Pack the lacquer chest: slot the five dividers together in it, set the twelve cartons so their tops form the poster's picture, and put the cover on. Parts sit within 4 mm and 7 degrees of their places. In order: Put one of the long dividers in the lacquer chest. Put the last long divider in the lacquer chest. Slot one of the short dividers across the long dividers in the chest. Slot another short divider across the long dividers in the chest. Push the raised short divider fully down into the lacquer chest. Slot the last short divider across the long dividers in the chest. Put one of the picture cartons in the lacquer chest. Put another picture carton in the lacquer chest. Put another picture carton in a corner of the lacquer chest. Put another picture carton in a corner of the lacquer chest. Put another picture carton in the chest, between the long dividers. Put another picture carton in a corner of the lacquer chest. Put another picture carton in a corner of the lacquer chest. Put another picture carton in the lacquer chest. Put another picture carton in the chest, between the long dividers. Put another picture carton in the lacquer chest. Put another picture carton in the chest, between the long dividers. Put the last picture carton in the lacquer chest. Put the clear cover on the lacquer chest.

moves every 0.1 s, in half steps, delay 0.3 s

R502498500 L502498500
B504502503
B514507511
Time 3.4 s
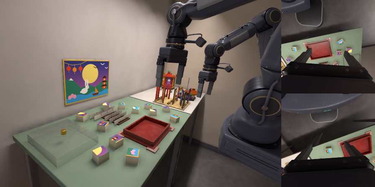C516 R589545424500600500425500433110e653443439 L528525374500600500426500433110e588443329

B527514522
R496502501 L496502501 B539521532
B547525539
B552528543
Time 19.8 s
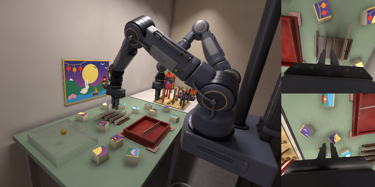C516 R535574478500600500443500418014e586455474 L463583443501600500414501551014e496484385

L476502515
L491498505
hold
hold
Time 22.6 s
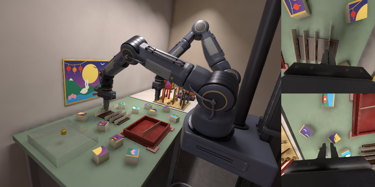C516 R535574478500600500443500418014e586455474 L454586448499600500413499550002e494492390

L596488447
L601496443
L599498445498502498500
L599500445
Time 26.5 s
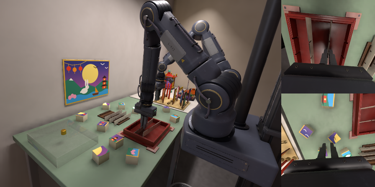C516 R535574478500600500443500418014e586456474 L512596415500600500415500552014e510465384

L498466502
L493448507
L477442517
L455452532
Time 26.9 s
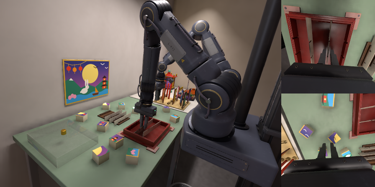C516 R535574478500600500443500418014e586456474 L512594415500600500415500552014e510463381

L435468547
L421486560
L412498566
L408506568
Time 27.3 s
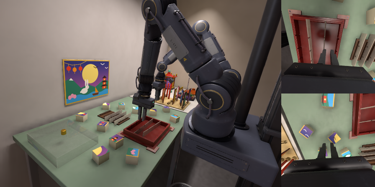C516 R535574478500600500443500418014e586456474 L505583420500600500415500552014e509462375

L412508564
L419510559
L437508546
L457506530
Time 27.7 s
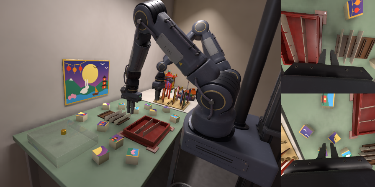C516 R535574478500600500443500418014e586455474 L486583434500600499415500552014e502472381

L477504517
hold
hold
hold
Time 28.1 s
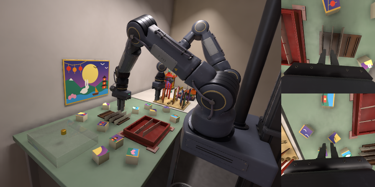C516 R535574478500600500443500418014e586455474 L475585442500600499415501552014e499479385

hold
L502512500
L502528500
L500538498
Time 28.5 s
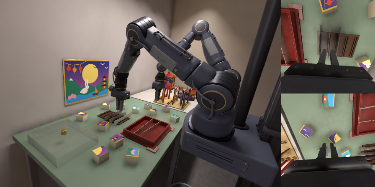C516 R535574478500600500443500418014e586455474 L474585443500600500415500552014e499480385

L500538498
L502532498
L502522500502500500486
hold
